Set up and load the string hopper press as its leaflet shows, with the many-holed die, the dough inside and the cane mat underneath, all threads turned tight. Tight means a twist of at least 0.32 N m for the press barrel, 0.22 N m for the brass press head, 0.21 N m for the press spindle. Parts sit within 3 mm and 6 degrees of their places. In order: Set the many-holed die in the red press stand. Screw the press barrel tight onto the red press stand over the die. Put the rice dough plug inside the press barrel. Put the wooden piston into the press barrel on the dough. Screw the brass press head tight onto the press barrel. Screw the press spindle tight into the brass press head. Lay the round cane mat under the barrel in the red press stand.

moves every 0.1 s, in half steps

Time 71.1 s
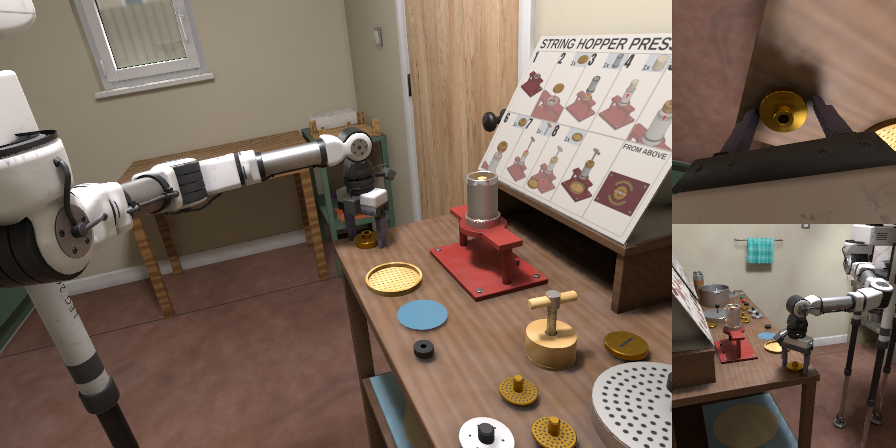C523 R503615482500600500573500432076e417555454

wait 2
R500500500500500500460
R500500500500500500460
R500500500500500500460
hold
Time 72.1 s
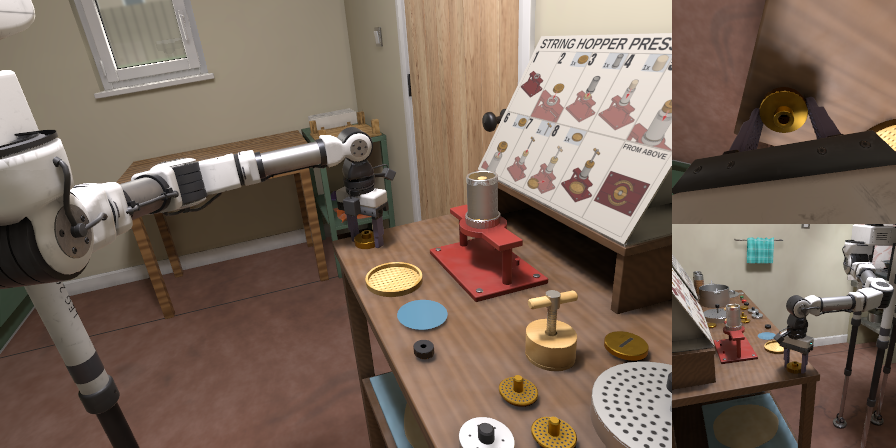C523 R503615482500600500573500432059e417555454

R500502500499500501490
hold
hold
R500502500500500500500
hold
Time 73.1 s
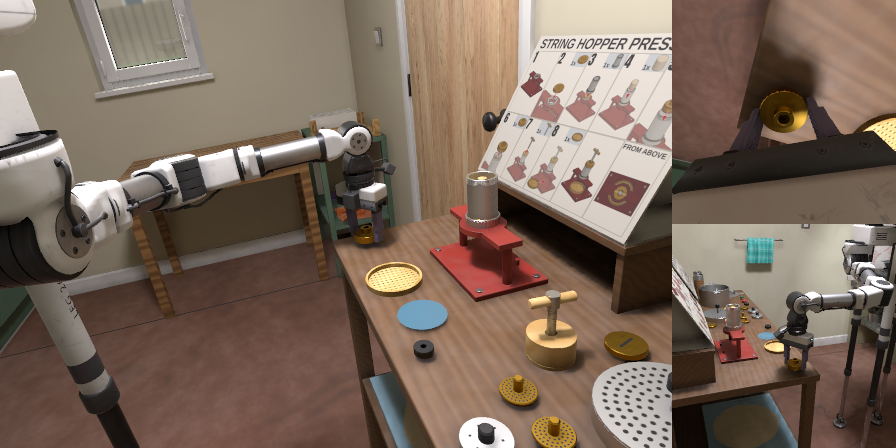C523 R503610482500600500573500432059e417552454

R507392493500498500500e507454504
R522388479500492500500
R538396462500486500500
R555414444500480500500
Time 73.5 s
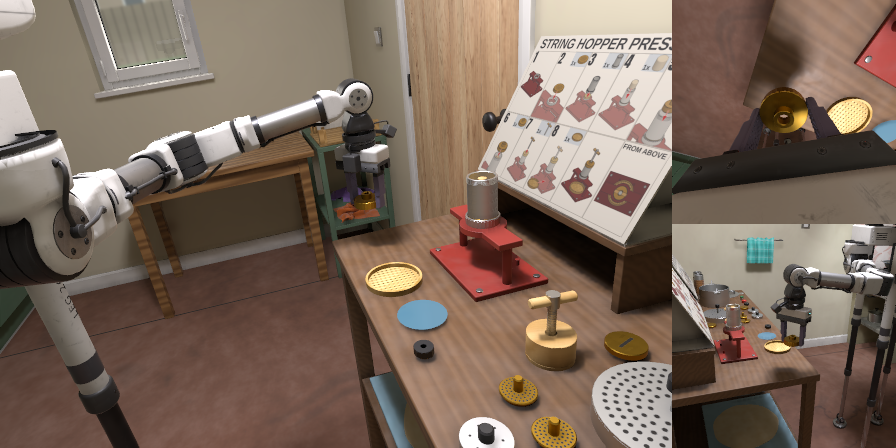C523 R507588478500600500577500436059e420542455

R569430433500474500500
R575440425500472500500e563446482
R575440425500470500500e567444478
R575440425500470500500
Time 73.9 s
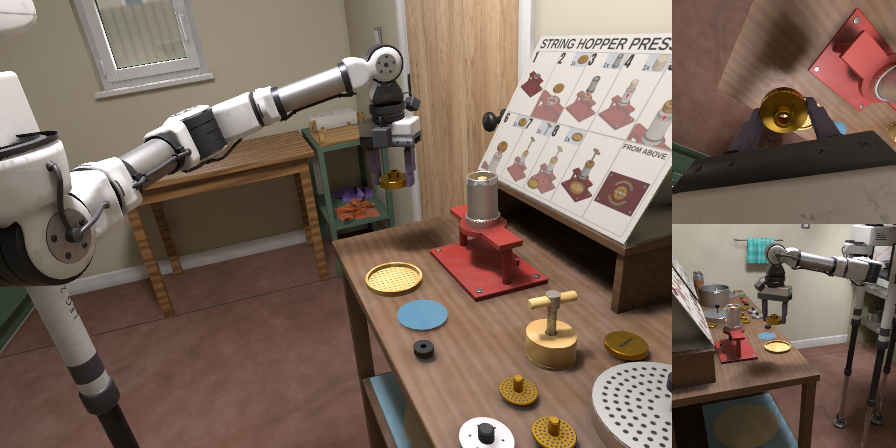C523 R522574464500600500588501453059e434531451

R577442424499472499500
R577444424499472499500e570448461
R575442425500470500500e572444452
R575440425501470499500e575454447
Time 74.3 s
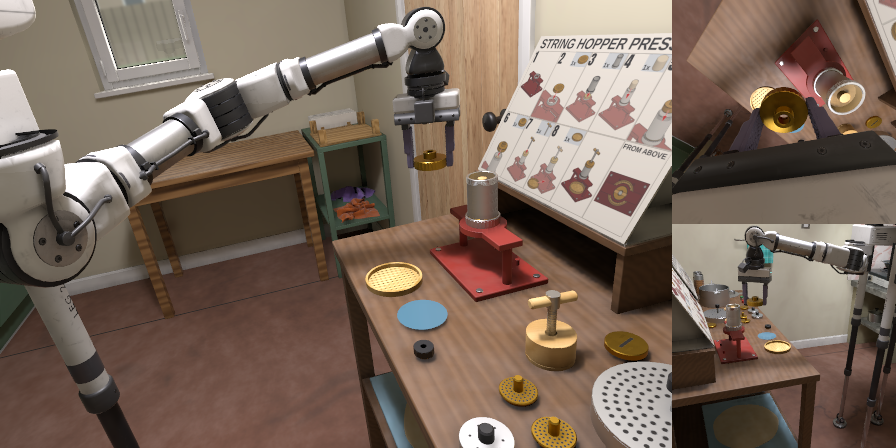C523 R538562448499600499596500473059e449522443

R575446425501472499500
R571470430500474500500
R563498436500476500500
R541528459501484499500
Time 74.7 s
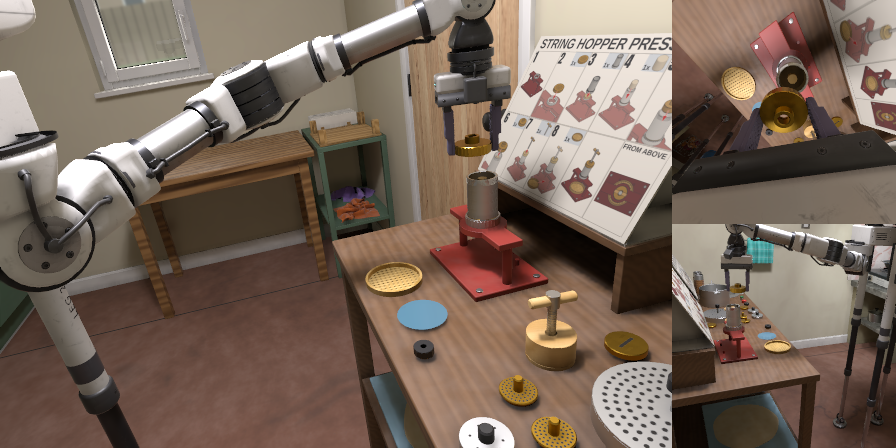C523 R553556433499600499600501492059e464517431

R518542484
R503534500499498499500
hold
hold
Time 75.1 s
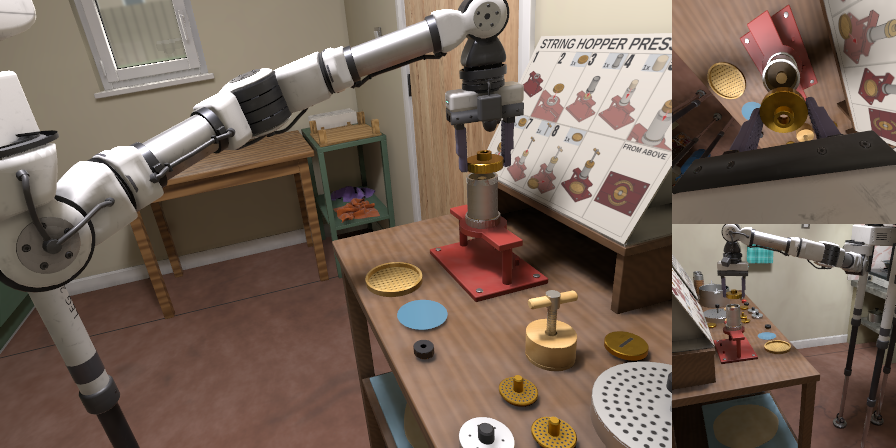C523 R555562431500600499600500495059e466521431

hold
R502504521
R506512541
R506520544
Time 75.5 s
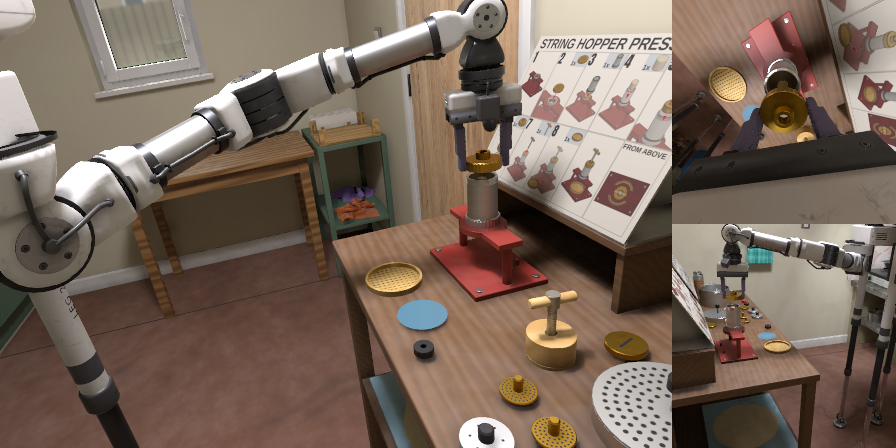C523 R555563435500600499600500495059e466521430

R505522532
R503522517
R500520506
R500518500
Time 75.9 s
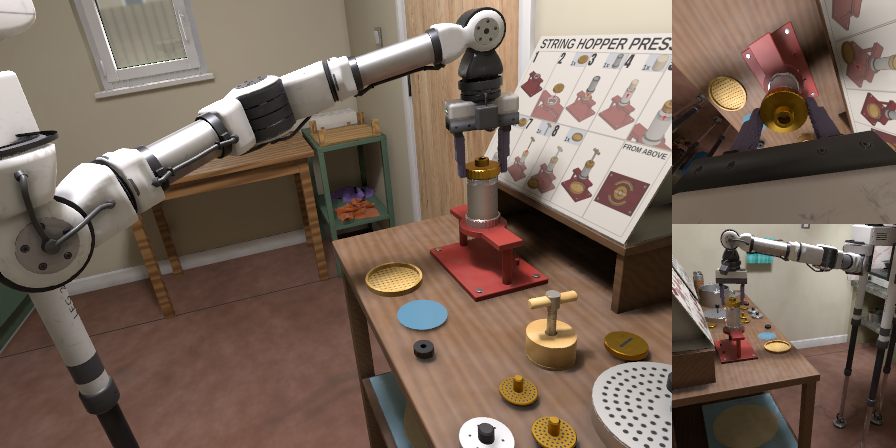C523 R556568439500600499600500495059e467524430

R500516500
R500510500
hold
hold
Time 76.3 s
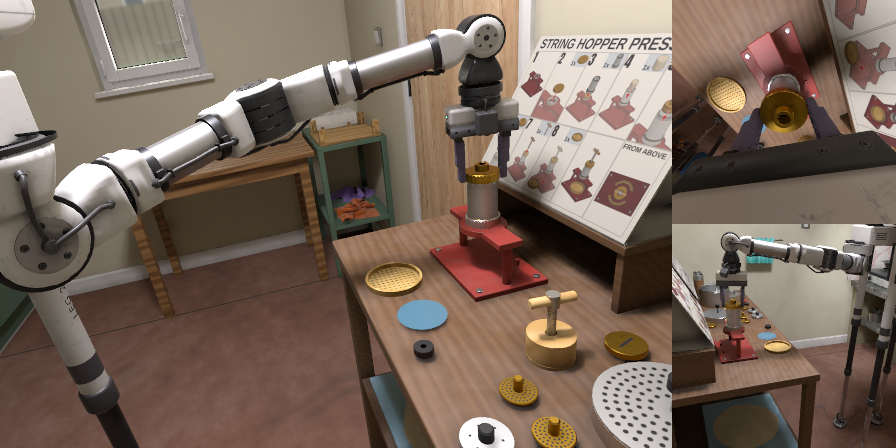C523 R556570439500600499600500495059e467524431

R500502500500542500500
R500500500501584501500
R501500499501604501500
R501500499500604500500
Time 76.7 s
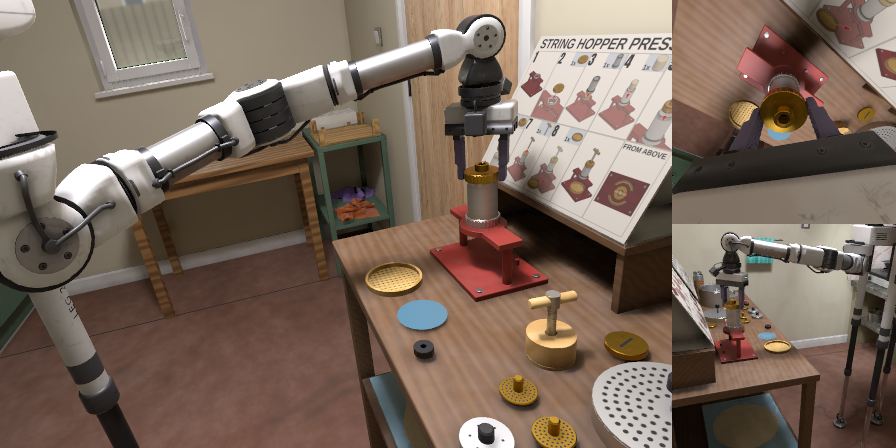C523 R556570439500600500581500442059e467525431

R501500499500604500500
R501500499501604501500
R501500499501604501500
R501500499500604500500
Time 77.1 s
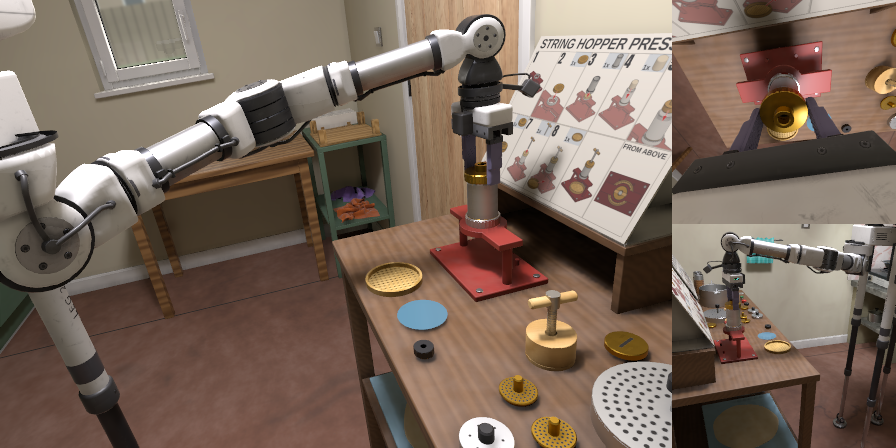C523 R556570439500600500520500402059e467525431

R501500499500604500500
R503500497500606500500
R503500497501606499500
R503500497501604499500
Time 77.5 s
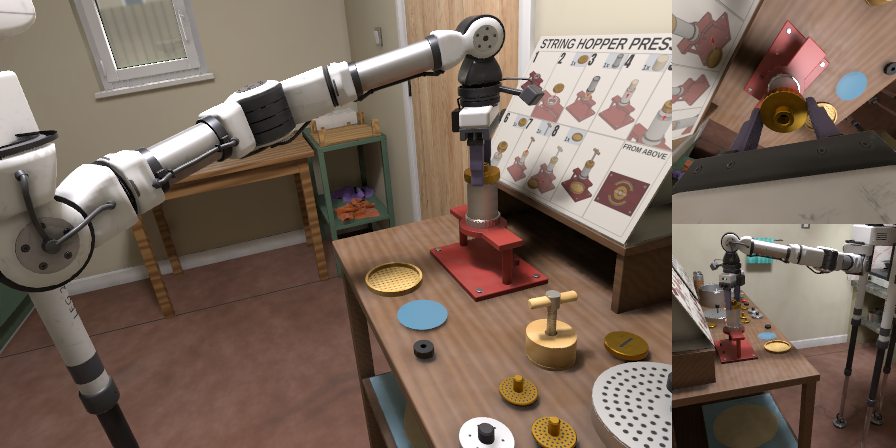C523 R556570439500600500447500415059e467525431

R501500496500604500500
R501500496501604501500
R501500496501606501500
R501500496500606500500
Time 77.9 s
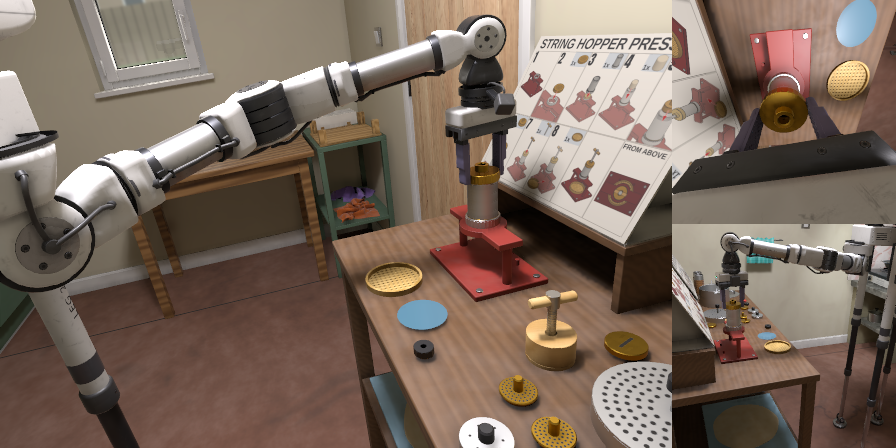C523 R556570439500600501403500475059e467525431

R500498494500604500500
R500496494500604500500
R500494494499604501500
R500492494499602501500
